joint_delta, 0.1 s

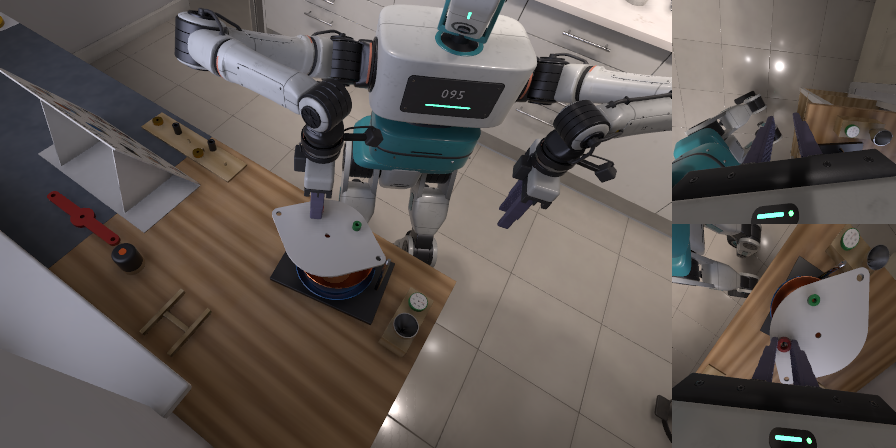R joints 131 59 -109 115 -65 97 -36, 377 -271 1014, 0 -1 -100, 100 -1 0, 24. L joints 124 40 -101 119 118 -88 -31, 350 140 996, 0 0 -100, 96 -29 0, 34. Torso joints 299. Base. Camera 820 -272 1647, -54 5 -84, -3 100 8

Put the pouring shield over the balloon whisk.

R491483510527509478532476 B500500500
